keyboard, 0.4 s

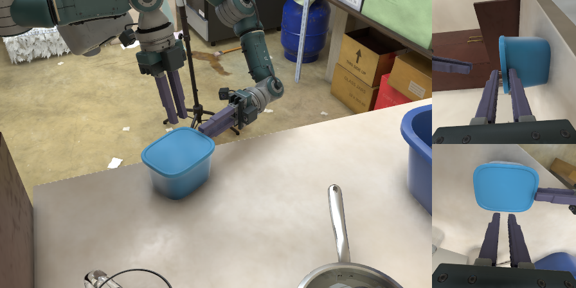R -81 490 679, 19 97 -18, 69 0 73, 13. L -32 584 742, -68 0 -73, 0 100 0, 17. Camera 667, -1 64 77, 100 1 0

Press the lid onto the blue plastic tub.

L> f1
